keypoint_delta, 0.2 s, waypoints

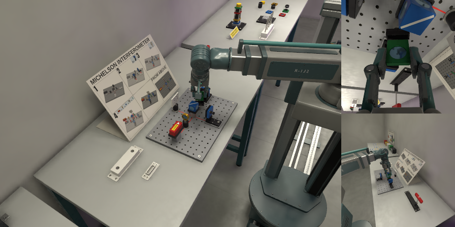R 86 695 864, 3 95 30, -99 0 11, 35. Base. Camera 800, -4 68 73, 100 6 0

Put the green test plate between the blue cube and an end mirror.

R500501500494499500506499499
